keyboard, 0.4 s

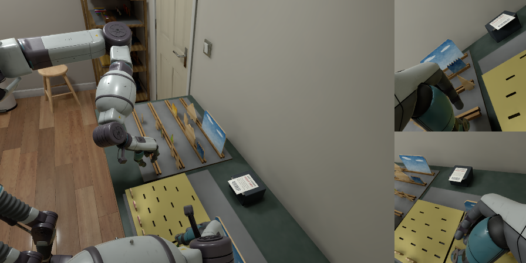R 30 652 344, -56 76 33, 77 34 53, 19, tips 21 38 153, 30 78 154, 6 78 154. L -143 760 726, 3 99 16, -82 12 -56, 8, tips 21 -38 153, 23 -79 155, 9 -54 93. Base. Camera 881, 6 62 78, 100 -9 0

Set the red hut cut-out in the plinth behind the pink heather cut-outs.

R> x1 L> a2 f2 w95 i2 e1 j2 x1
